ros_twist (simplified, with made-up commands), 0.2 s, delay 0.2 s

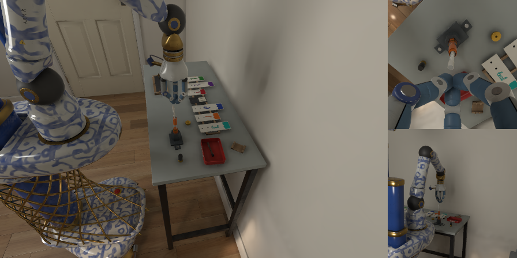R 443 39 208, 0 0 -100, 90 44 0, 0, tips 0 -7 148, 7 4 147, -6 4 148. Base. Camera 445 -552 620, 8 72 -68, 100 -9 3

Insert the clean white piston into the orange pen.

twist: {linear: {x: -0.015, y: 0.006, z: -0.042}, angular: {x: 0.00, y: 0.00, z: 0.00}}
gripper: {position: 0.000}
thumb: {thumb_x: 0.000, thumb_y: 0.000, thumb_z: 0.000}
index: {index_x: 0.000, index_y: 0.000, index_z: 0.000}
middle: {middle_x: 0.000, middle_y: 0.000, middle_z: 0.000}
cmd_vel: {linear: {x: 0.000, y: 0.000}, angular: {z: 0.00}}
